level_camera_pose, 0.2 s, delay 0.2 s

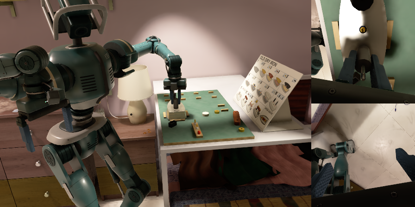R -302 328 617, 0 100 0, -56 0 -83, 110. L 72 504 1249, 0 100 0, 98 0 -20, 24. Base. Camera 603, -2 38 93, 100 6 0
R424582404500600500444500417110 L518626562500600500598500480024 B500500500

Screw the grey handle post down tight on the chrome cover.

L518626562500600500549500413015
